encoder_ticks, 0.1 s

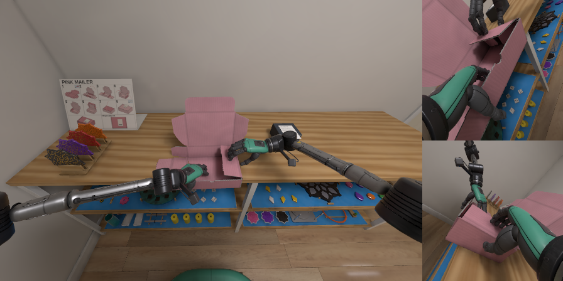R joints 59 42 -69 65 -35 66 81, 514 -111 77, -1 57 -82, -1 82 57, 52, tips 15 13 124, 21 80 125, 4 80 125, -13 81 122, -27 83 109. L joints 56 49 -86 113 22 -42 49, 447 56 7, 13 -7 -99, -80 58 -14, 96, tips 16 8 123, 21 -106 124, 4 -109 125, -13 -107 122, -28 -104 102. Torso joints 284. Base. Head 0 37. Camera 121 0 546, 74 0 -67, 0 -100 0
2714,2522,1257,2782,1647,2803,2968,52,15,13,124,21,80,125,4,80,125,-13,81,122,-27,83,109,2691,2609,1066,3336,2299,1568,2610,96,16,8,123,21,-106,124,4,-109,125,-13,-107,122,-28,-104,102,284,0,0,2048,2049,2471

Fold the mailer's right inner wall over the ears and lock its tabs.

2717,2517,1256,2773,1646,2805,2969,51,15,13,124,21,80,125,4,80,125,-13,80,122,-27,83,109,2701,2599,1056,3318,2332,1565,2592,96,15,8,123,21,-106,124,4,-101,127,-13,-107,121,-28,-104,102,284,0,0,2048,2049,2471
